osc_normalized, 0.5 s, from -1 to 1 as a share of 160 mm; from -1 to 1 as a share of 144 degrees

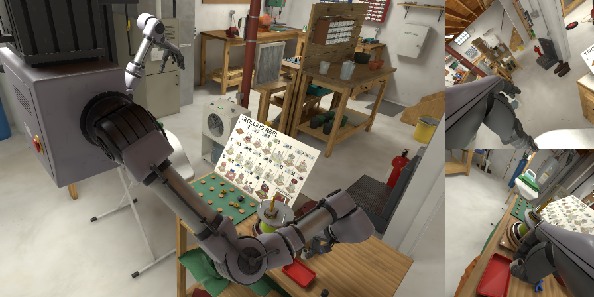R 450 -478 92, 0 -1 -100, 19 98 0, 10, tips 15 33 124, 21 57 125, 5 60 125, -12 42 56, -28 40 51. L 593 424 416, 0 0 -100, -100 0 0, 96, tips 15 12 123, 26 -105 124, 5 -106 125, -16 -106 122, -40 -102 103. Base. Camera -194 -717 805, 62 60 -51, 73 -68 7

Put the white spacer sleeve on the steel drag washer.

[0.050, 0.400, 0.485, 0.001, 0.000, -0.109, 1.00, 0.000, 0.006, -0.001, 0.000, 0.000, 0.000, 0.000, -0.009, -0.001, 0.000, 0.007, -0.003, 0.000, 0.000, 0.000, 0.000, 0.000, 0.000, 0.000, 0.000, 0.000, -1.00, 0.000, 0.000, 0.000, 0.000, 0.000, 0.000, 0.000, 0.000, 0.000, 0.000, 0.000, 0.000, 0.000, 0.000, 0.000, 0.000, 0.000, 0.000]
